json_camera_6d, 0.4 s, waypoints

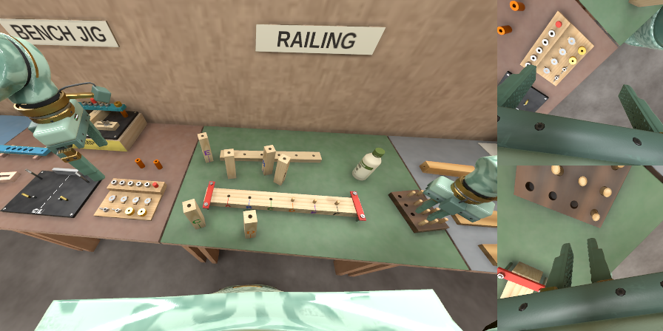R 540 145 523, 0 62 78, 65 60 -47, 21. L -360 -20 414, 0 63 77, 42 70 -57, 110. Base. Head -1 52. Camera 1417, 0 -62 -78
{"right": {"position": [0.540, 0.145, 0.523], "rotation": [0.760, -0.506, 0.407, 0.650, 0.596, -0.472], "gripper": 0.021}, "left": {"position": [-0.360, -0.020, 0.414], "rotation": [0.908, -0.324, 0.265, 0.418, 0.704, -0.574], "gripper": 0.110}, "base": [0.000, 0.000, 0.000], "head": [-0.023, 0.899]}

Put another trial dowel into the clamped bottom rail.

{"right": {"position": [0.578, 0.158, 0.528], "rotation": [0.760, -0.508, 0.404, 0.649, 0.595, -0.474], "gripper": 0.021}, "left": {"position": [-0.360, -0.020, 0.414], "rotation": [0.908, -0.323, 0.266, 0.419, 0.704, -0.574], "gripper": 0.110}, "base": [0.000, 0.000, 0.000], "head": [-0.023, 0.899]}
